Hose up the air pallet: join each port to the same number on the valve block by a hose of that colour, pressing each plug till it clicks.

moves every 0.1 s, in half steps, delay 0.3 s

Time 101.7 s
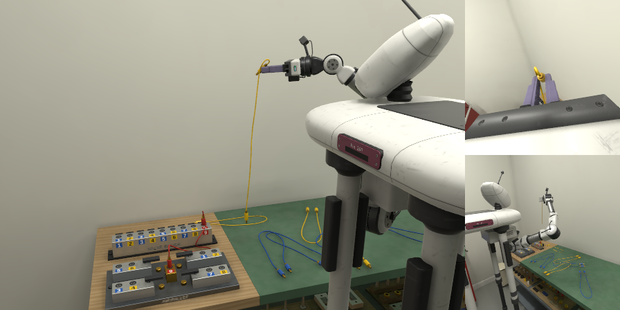C517 R526531592403509525525501597012e646584551

hold
hold
hold
hold
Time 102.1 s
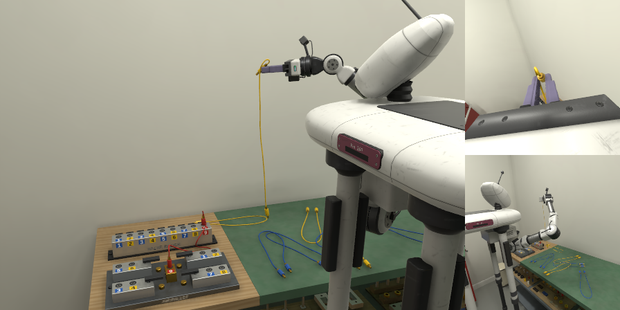C517 R526531592403509525525501597012e646584551

hold
hold
hold
hold
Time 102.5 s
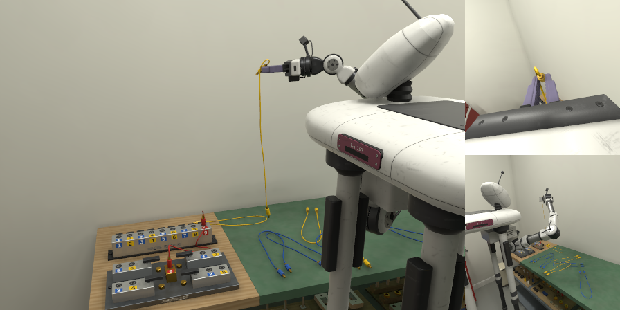C517 R526531592403509525525501597012e646584551

hold
hold
hold
hold
